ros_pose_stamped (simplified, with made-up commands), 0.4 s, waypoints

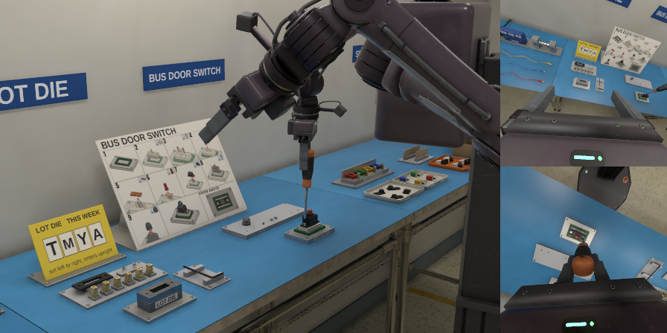R 370 -134 1104, 1 0 -100, -25 97 0, 31. L 255 463 1328, 73 -23 -64, -16 -97 16, 110. Base. Camera -199 1287 1510, 44 -86 -26, -89 -46 0
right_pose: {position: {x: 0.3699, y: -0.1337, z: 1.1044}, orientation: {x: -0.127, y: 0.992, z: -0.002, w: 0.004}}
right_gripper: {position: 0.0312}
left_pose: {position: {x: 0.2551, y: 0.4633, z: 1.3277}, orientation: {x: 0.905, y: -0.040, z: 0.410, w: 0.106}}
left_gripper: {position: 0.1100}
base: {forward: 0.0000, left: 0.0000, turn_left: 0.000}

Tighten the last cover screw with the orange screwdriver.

right_pose: {position: {x: 0.3699, y: -0.1350, z: 1.1050}, orientation: {x: -0.127, y: 0.992, z: 0.002, w: 0.002}}
right_gripper: {position: 0.0217}
left_pose: {position: {x: 0.2552, y: 0.4632, z: 1.3277}, orientation: {x: 0.905, y: -0.040, z: 0.410, w: 0.106}}
base: {forward: -0.0001, left: 0.0000, turn_left: 0.000}
